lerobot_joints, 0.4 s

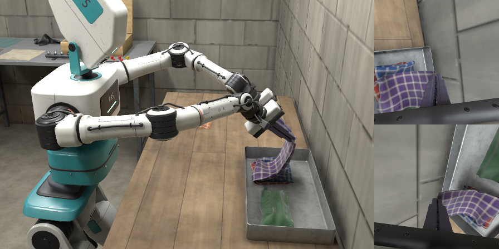R joints 96 -2 -98 46 77 -40 -43, 749 101 198, 68 39 -62, -67 -2 -74, 3. L joints 104 29 -111 75 64 -50 -27, 746 193 180, 74 2 -67, 67 1 74, 4. Torso joints 334. Base. Camera 571 -1337 876, -12 91 -41, 99 13 0
{"right_j1.pos": 95.6, "right_j2.pos": -2.1, "right_j3.pos": -98.0, "right_j4.pos": 46.5, "right_j5.pos": 77.3, "right_j6.pos": -39.8, "right_j7.pos": -42.6, "right_grip.pos": 2, "left_j1.pos": 104.4, "left_j2.pos": 29.0, "left_j3.pos": -111.3, "left_j4.pos": 75.4, "left_j5.pos": 63.5, "left_j6.pos": -49.7, "left_j7.pos": -26.7, "left_grip.pos": 3, "t1.pos": 334.3, "forward.pos": 0.0, "left.pos": 0.0, "turn_left.pos": 0.0}

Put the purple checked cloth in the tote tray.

{"right_j1.pos": 91.1, "right_j2.pos": -5.1, "right_j3.pos": -99.1, "right_j4.pos": 39.3, "right_j5.pos": 73.6, "right_j6.pos": -32.8, "right_j7.pos": -44.5, "right_grip.pos": 4, "left_j1.pos": 99.5, "left_j2.pos": 27.1, "left_j3.pos": -112.0, "left_j4.pos": 71.3, "left_j5.pos": 54.4, "left_j6.pos": -44.1, "left_j7.pos": -20.9, "left_grip.pos": 4, "t1.pos": 334.4, "forward.pos": -0.1, "left.pos": 0.0, "turn_left.pos": 0.0}
